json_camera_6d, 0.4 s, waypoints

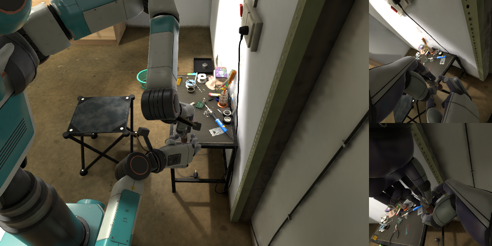R 0 49 758, 12 -35 93, 99 15 -7, 36, tips 15 22 122, 24 73 123, 6 73 123, -9 31 78, -18 32 70. L 0 27 739, -1 69 72, -39 66 -64, 12, tips 15 -34 122, 23 -61 123, 6 -61 123, -8 -29 64, -17 -31 56. Camera 1223, 0 -70 -72
{"right": {"position": [0.000, 0.049, 0.758], "rotation": [0.114, -0.923, -0.366, 0.987, 0.148, -0.066], "gripper": 0.036, "thumb": [0.015, 0.022, 0.122], "index": [0.024, 0.073, 0.123], "middle": [0.006, 0.073, 0.123], "ring": [-0.009, 0.031, 0.078], "little": [-0.018, 0.032, 0.070]}, "left": {"position": [0.000, 0.027, 0.739], "rotation": [0.920, 0.288, -0.265, -0.391, 0.660, -0.642], "gripper": 0.012, "thumb": [0.015, -0.034, 0.122], "index": [0.023, -0.061, 0.123], "middle": [0.006, -0.061, 0.123], "ring": [-0.008, -0.029, 0.064], "little": [-0.017, -0.031, 0.056]}}

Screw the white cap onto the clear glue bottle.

{"right": {"position": [0.001, 0.051, 0.762], "rotation": [0.061, -0.618, -0.784, 0.998, 0.056, 0.034], "gripper": 0.036, "thumb": [0.015, 0.022, 0.121], "index": [0.024, 0.073, 0.123], "middle": [0.006, 0.072, 0.122], "ring": [-0.009, 0.032, 0.078], "little": [-0.018, 0.032, 0.070]}, "left": {"position": [0.000, 0.027, 0.739], "rotation": [0.920, 0.288, -0.265, -0.391, 0.660, -0.641], "gripper": 0.000, "thumb": [0.016, -0.044, 0.118], "index": [0.023, -0.057, 0.122], "middle": [0.006, -0.056, 0.121], "ring": [-0.008, -0.029, 0.063], "little": [-0.017, -0.031, 0.057]}}
